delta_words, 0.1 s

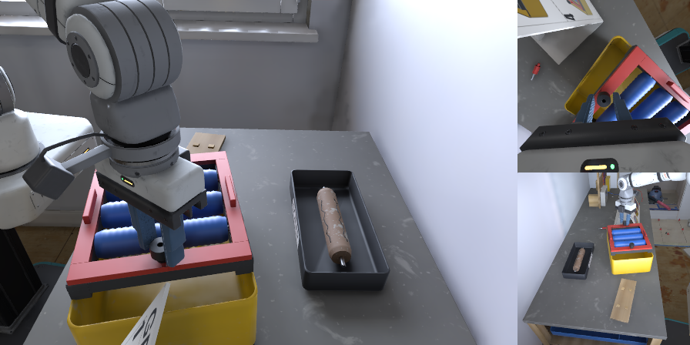R -104 316 297, -1 100 0, -82 -1 57, 34. Camera 482, 1 58 82, 100 -3 0

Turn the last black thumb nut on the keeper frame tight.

R right 0 ccw 30
